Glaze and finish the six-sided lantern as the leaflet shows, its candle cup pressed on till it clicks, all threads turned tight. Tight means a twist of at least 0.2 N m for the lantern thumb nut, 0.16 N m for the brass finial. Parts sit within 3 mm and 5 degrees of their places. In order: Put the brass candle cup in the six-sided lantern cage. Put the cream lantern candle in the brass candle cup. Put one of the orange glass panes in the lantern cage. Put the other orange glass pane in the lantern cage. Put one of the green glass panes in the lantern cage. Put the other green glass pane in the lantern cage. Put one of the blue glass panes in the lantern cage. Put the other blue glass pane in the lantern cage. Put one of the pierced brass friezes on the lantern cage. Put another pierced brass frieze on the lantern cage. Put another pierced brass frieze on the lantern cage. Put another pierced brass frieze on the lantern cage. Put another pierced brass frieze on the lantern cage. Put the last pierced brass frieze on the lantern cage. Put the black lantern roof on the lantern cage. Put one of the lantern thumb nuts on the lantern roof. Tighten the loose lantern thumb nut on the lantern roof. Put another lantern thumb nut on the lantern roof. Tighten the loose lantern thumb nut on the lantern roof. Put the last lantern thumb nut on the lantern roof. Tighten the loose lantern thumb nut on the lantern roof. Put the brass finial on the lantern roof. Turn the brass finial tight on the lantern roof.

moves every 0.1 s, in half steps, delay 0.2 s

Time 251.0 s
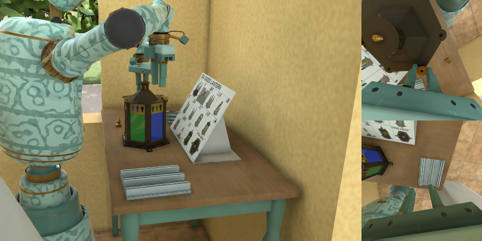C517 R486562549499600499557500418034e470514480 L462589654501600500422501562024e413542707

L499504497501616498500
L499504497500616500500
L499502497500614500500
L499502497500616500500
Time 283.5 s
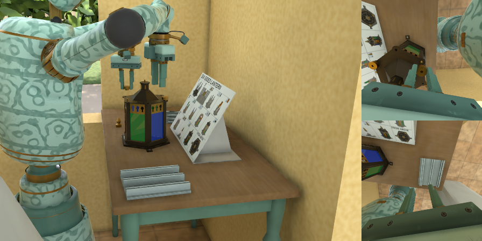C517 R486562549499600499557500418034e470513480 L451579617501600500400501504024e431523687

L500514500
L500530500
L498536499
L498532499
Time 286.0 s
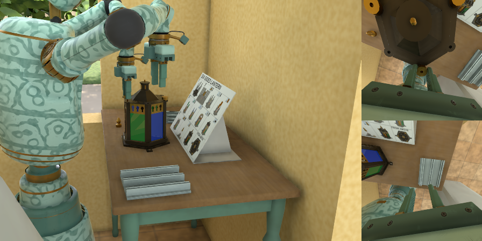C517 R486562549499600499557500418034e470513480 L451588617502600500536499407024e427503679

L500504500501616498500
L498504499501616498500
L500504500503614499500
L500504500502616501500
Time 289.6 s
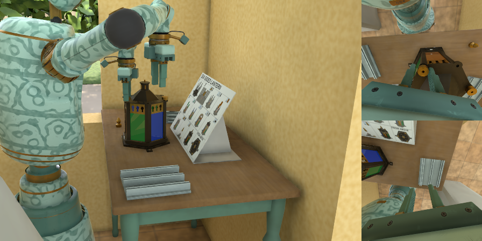C517 R486562549499600499557500418034e470513480 L451590616502600499495501600033e433538687

L499498502499380502500e495460498
L500498500499380502500
L500500500499378502500
L498500499499378502500e494454489
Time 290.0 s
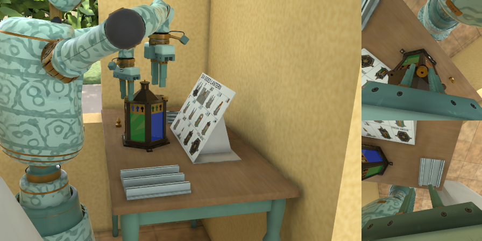C517 R486562549499600499557500418034e470513480 L451590616501600499419502559033e432528686

L498498499500380500500
L497498501500378500500
L497498501497378501500
L498498499497380501500
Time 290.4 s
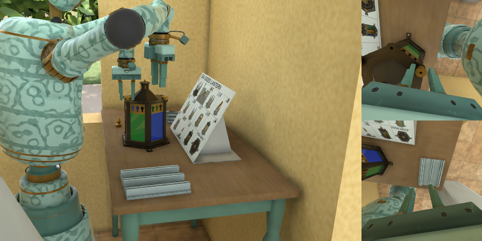C517 R486562549499600499557500418034e470513480 L451590616502600500404501473033e431518684

L500498500499380502500
L498500499499380502500
L498498499499380502500
L498498499499378502500
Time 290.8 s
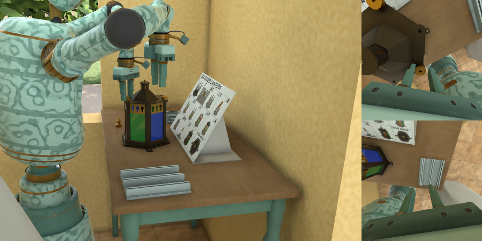C517 R486562549499600499557500418034e470513480 L451590616502600499461500408033e428506679

L498498499499386502500
L497500501500428500500
L499500502500474500500
hold
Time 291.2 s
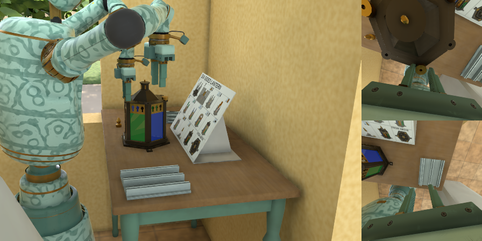C517 R486562549499600499557500418034e470513480 L451590616501600499546499411033e425496672

L500498500
L498498499500510500467
L498498499501550498500
L499500497499594497500
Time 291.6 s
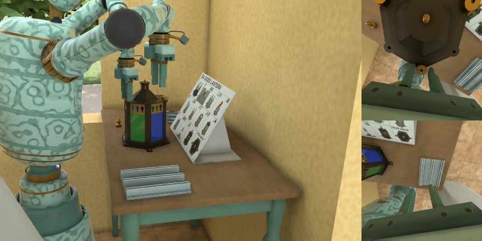C517 R486562549499600499557500418034e470513480 L451590616501600499556499417033e425494671

L502500496498618499500
L502500495498624499500
L501500494499626497500
L499500493499626497500
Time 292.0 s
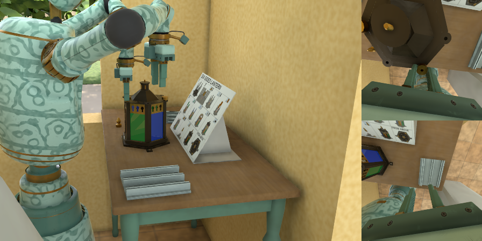C517 R486562549499600499557500418034e470513480 L451589617501600500503500400025e427501677

L499500493499622497500
L500500491501622498500
L500500491501624498500e513558515
L498500490498624499500e511560514
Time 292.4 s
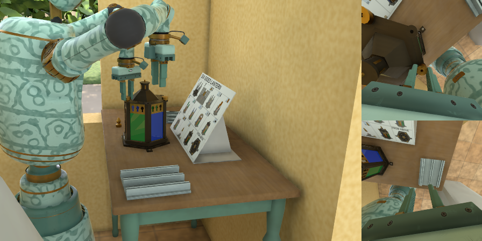C517 R486562549499600499557500418034e470513480 L451590617501600500424501435024e429512683

L498500490498626499500e509560515
L498500490498624499500e509558510
L498500490498624499500e508558508
L496500489498624499500e507556505
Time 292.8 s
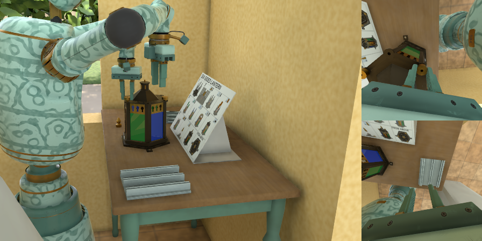C517 R486562549499600499557500418034e470513480 L451590617502600500402501520024e431523686

L495500491498622499500e505556502
L495500491498624499500e504556500
L495500491501626498500e505556498
L495500491501624498500e504556495
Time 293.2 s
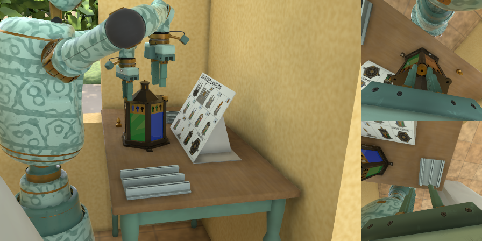C517 R486562549499600499557500418034e470513480 L452590617501600500454501589024e433534687

L494500493500624500500e503556493
L496500494500624500500e501554492
L496500494500624500500
L496500494500624500500
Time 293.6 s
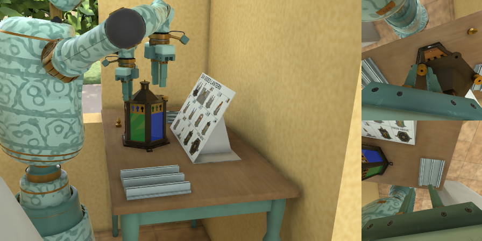C517 R486562549499600499557500418034e470513480 L452590617502600500541499591024e433545686

L498500495501626498500
L498500495501616498500
L498500495499574497500
L500500496499530497500e500506500
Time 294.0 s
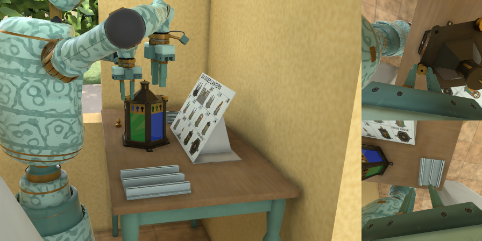C517 R486562549499600499557500418034e470513480 L451590617501600500597499525024e433555684

hold
hold
L499498497498452499510
L498498499498402499509
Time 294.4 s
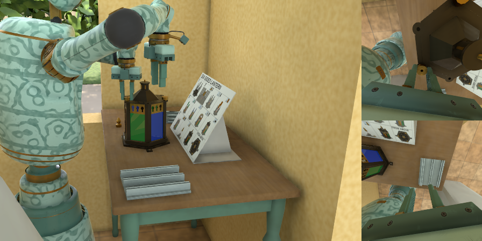C517 R486562549499600499557500418034e470514480 L451590617501600500600499493024e433557684

L500498500498380499500e499454513
L500498500497378501500
L498500499497378501500
L498500499499378502500e498452505
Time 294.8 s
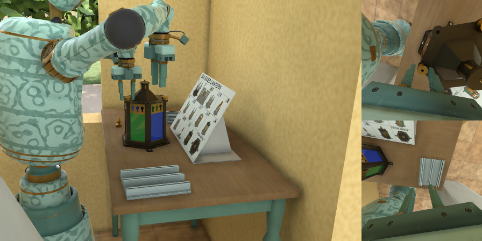C517 R486562549499600499557500418034e470513480 L451590616502600500588499548033e433550686

L499498502499378502500
L499498502500380500500
L498498499500378500500
L498498499497378501500
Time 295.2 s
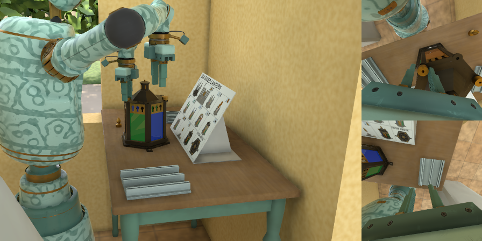C517 R486561549500600499557500418034e470513480 L451590616501600500517500598033e433540687

L500498500497378501500e495456498
L499498502499378502500
L498498499499378502500
L498498499500380500500
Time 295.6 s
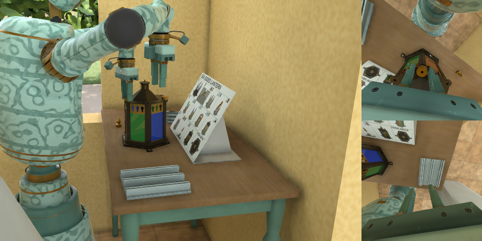C517 R486562549499600499557500418034e470513480 L451590617502600499434502575033e432529687

L498500499500380500500
L500500500499378502500
L500498500497380501500
L497498501499380502500
